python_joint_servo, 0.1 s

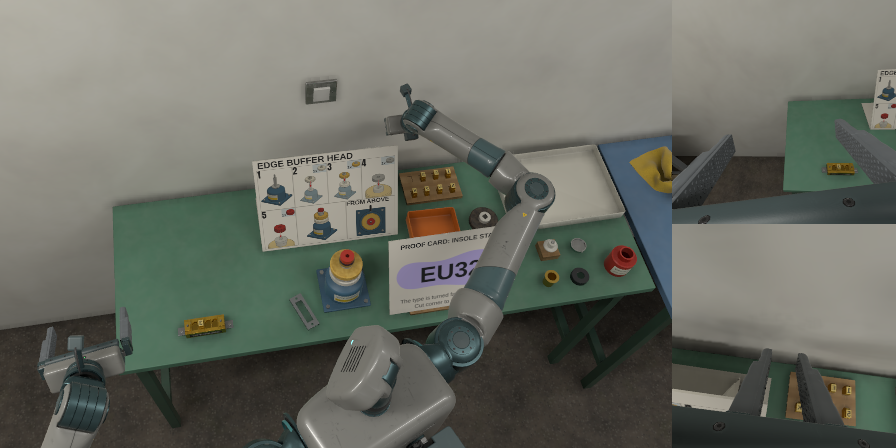R joints 98 67 -92 90 -109 74 48, 713 -570 274, 47 -20 -86, -38 -92 1, 32. L joints 107 82 -47 127 -81 90 36, 465 402 576, 79 -21 -58, -25 -97 2, 128. Torso joints 742. Base. Camera -194 318 1878, 40 -30 -87, -54 -84 4
right.servo_j([1.716, 1.165, -1.610, 1.569, -1.911, 1.294, 0.835])
right.gripper.move(0.032)
left.servo_j([1.874, 1.436, -0.815, 2.218, -1.407, 1.568, 0.628])
left.gripper.move(0.128)
torso.move(0.742)
base.move(0.000, 0.000, 0.000)

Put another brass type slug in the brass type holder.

right.servo_j([1.659, 1.242, -1.610, 1.512, -1.877, 1.220, 0.713])
left.servo_j([1.874, 1.435, -0.815, 2.218, -1.408, 1.569, 0.629])
